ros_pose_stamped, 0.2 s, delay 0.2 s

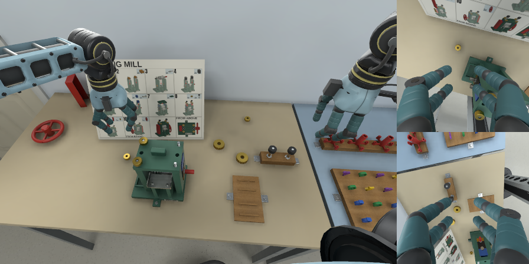R 331 -401 1129, 1 0 -100, -86 50 0, 36, tips 19 -26 131, 19 26 131, -19 26 131, -19 -26 131. L 545 96 1058, -5 7 -100, -6 -100 -6, 36, tips 18 26 131, 19 -26 131, -19 -26 131, -19 26 131. Base. Camera 126 -23 1487, 60 -17 -78, -28 -96 0
right_pose: {position: {x: 0.3313, y: -0.4007, z: 1.1290}, orientation: {x: -0.499, y: 0.867, z: 0.000, w: 0.004}}
right_gripper: {position: 0.0355}
right_thumb: {thumb_x: 0.0185, thumb_y: -0.0261, thumb_z: 0.1313}
right_index: {index_x: 0.0186, index_y: 0.0257, index_z: 0.1312}
right_middle: {middle_x: -0.0186, middle_y: 0.0259, middle_z: 0.1312}
right_ring: {ring_x: -0.0186, ring_y: -0.0260, ring_z: 0.1312}
left_pose: {position: {x: 0.5452, y: 0.0956, z: 1.0579}, orientation: {x: -0.999, y: 0.027, z: 0.025, w: 0.033}}
left_gripper: {position: 0.0358}
left_thumb: {thumb_x: 0.0184, thumb_y: 0.0261, thumb_z: 0.1313}
left_index: {index_x: 0.0186, index_y: -0.0259, index_z: 0.1311}
left_middle: {middle_x: -0.0186, middle_y: -0.0259, middle_z: 0.1310}
left_ring: {ring_x: -0.0186, ring_y: 0.0256, ring_z: 0.1309}
base: {forward: 0.0000, left: 0.0000, turn_left: 0.000}

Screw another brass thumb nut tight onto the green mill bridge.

right_pose: {position: {x: 0.3313, y: -0.4006, z: 1.1290}, orientation: {x: -0.499, y: 0.867, z: -0.001, w: 0.004}}
right_gripper: {position: 0.0356}
right_index: {index_x: 0.0186, index_y: 0.0258, index_z: 0.1312}
right_middle: {middle_x: -0.0186, middle_y: 0.0257, middle_z: 0.1312}
right_ring: {ring_x: -0.0186, ring_y: -0.0262, ring_z: 0.1311}
left_pose: {position: {x: 0.5545, y: 0.1030, z: 0.9974}, orientation: {x: -0.939, y: -0.333, z: 0.054, w: -0.062}}
left_gripper: {position: 0.0359}
left_thumb: {thumb_x: 0.0177, thumb_y: 0.0261, thumb_z: 0.1313}
left_index: {index_x: 0.0186, index_y: -0.0253, index_z: 0.1310}
left_middle: {middle_x: -0.0186, middle_y: -0.0261, middle_z: 0.1310}
left_ring: {ring_x: -0.0186, ring_y: 0.0252, ring_z: 0.1310}
